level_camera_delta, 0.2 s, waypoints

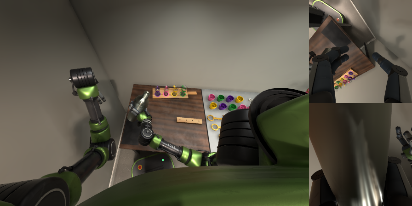R -126 634 363, -57 -4 82, -67 -56 -49, 44, tips 0 -41 145, 12 19 145, -12 20 145. L -326 563 365, 0 100 0, -66 0 75, 56, tips 0 37 146, 12 -35 146, -12 -35 146. Base. Head -15 60. Camera 885, 0 87 50, 100 0 0

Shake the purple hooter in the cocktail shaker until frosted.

R532480531486508518485t500513499i500491498m500489498 L500500500500500500501t500500499i500499500m500499500
